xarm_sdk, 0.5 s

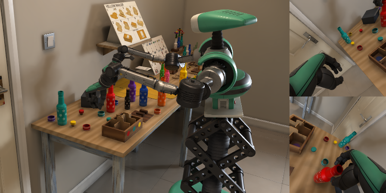R 637 -93 179, 0 0 -100, 53 85 0, 35, tips 15 21 124, 23 71 125, 6 71 125, -10 40 66, -22 39 60. L 552 379 242, 1 0 -100, -93 36 -1, 13, tips 15 -33 124, 24 -61 125, 6 -61 125, -10 -40 66, -21 -40 59. Base. Camera 97 1654 822, 17 -92 -36, -98 -20 5
right.set_servo_cartesian([636.8, -93.5, 178.7, 180.0, 0.2, 148.1])
right.set_gripper_position(308)
right.move_thumb(14.8, 21.3, 124.4)
right.move_index(23.4, 71.1, 125.1)
right.move_middle(6.2, 70.9, 125.2)
right.move_ring(-10.2, 40.0, 66.0)
right.move_little(-21.7, 38.8, 59.6)
left.set_servo_cartesian([552.4, 379.1, 241.7, -179.6, 0.0, -111.3])
left.set_gripper_position(113)
left.move_thumb(14.8, -33.3, 124.5)
left.move_index(23.6, -61.1, 125.4)
left.move_middle(6.1, -60.9, 125.2)
left.move_ring(-9.7, -40.1, 66.1)
left.move_little(-21.1, -39.6, 59.3)
base.move(0.0, 0.0, 0.0)

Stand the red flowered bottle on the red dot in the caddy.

right.set_servo_cartesian([636.7, -93.0, 174.6, 179.9, 0.2, 148.1])
right.set_gripper_position(100)
right.move_thumb(16.0, 33.6, 122.6)
right.move_index(23.5, 63.7, 124.3)
right.move_middle(6.2, 61.5, 123.7)
right.move_ring(-10.2, 40.1, 65.4)
right.move_little(-20.7, 38.8, 58.6)
left.set_servo_cartesian([552.2, 379.2, 241.8, -179.6, 0.0, -111.3])
left.move_thumb(14.8, -32.6, 124.3)
left.move_middle(6.1, -61.1, 125.3)
left.move_ring(-9.7, -40.1, 65.8)
left.move_little(-21.3, -39.6, 59.1)
base.move(0.1, -0.1, 0.0)
